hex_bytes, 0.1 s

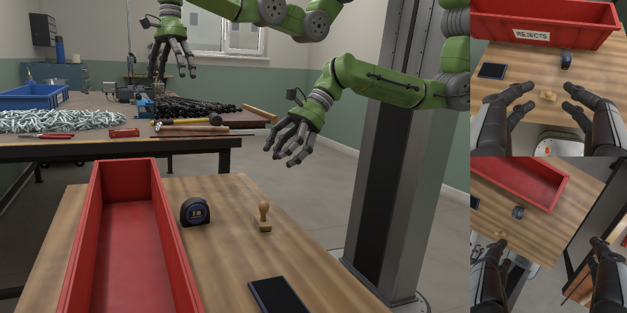R -180 40 923, 2 99 -12, -74 9 66, 126, tips 18 -74 147, 18 74 147, -18 74 147, -18 -74 147. L 116 208 735, -58 78 -26, -41 0 91, 45, tips 18 31 147, 18 -31 147, -18 -31 147, -18 31 147. Camera 1047, 1 28 96, 100 -4 0

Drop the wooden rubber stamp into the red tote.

7F680B87E8008008000008008008008008008008008008008008008007AD804865800800800A33800800800800800800800800800800800800
